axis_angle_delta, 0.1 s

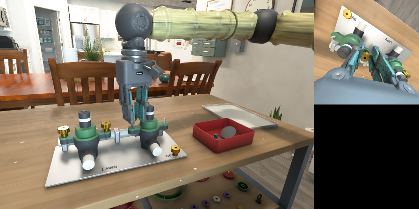R 633 219 926, 0 0 -100, -3 100 0, 23. Camera 221 424 1105, 79 -53 -31, -55 -83 4

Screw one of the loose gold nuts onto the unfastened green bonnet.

position: 0.0 0.0 -0.5; rotation: 0.36 -0.88 0.32 0.1; gripper: 1.9
